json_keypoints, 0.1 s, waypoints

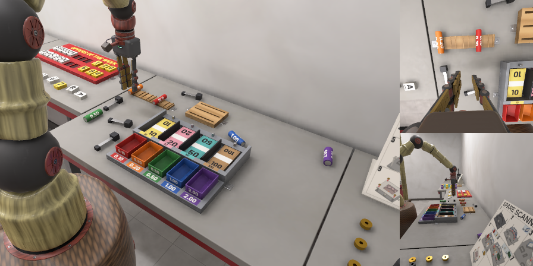R 390 466 104, -1 0 -100, 42 -91 0, 29. Base. Camera 93 -507 630, 43 68 -60, 86 -51 4
{"arm": {"points": [390.8, 466.7, 224.2, 379.8, 488.5, 104.2, 400.4, 444.0, 104.2]}, "base": [0.0, 0.0, 0.000]}

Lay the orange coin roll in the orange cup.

{"arm": {"points": [436.6, 569.1, 213.3, 426.8, 591.0, 93.2, 447.3, 546.5, 93.4]}, "base": [0.1, -0.2, 0.000]}
